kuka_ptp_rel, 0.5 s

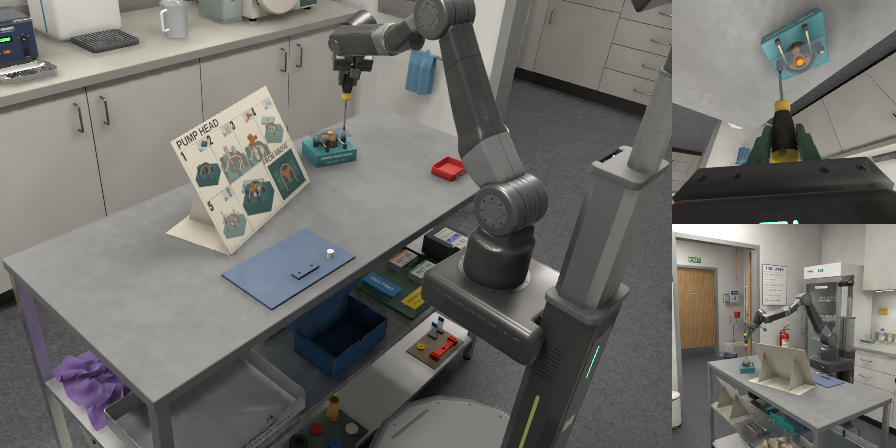R joints 5 45 61 -22 47 43, 757 -181 247, 44 -31 -85, 59 81 1, 33. Torso joints 522. Base. Camera -497 1096 901, 59 -60 -54, -68 -73 6

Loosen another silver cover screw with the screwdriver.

PTP_REL {A1 7.46, A2 -0.43, A3 -5.30, A4 32.83, A5 3.02, A6 -62.78}
GRIP(1.0)
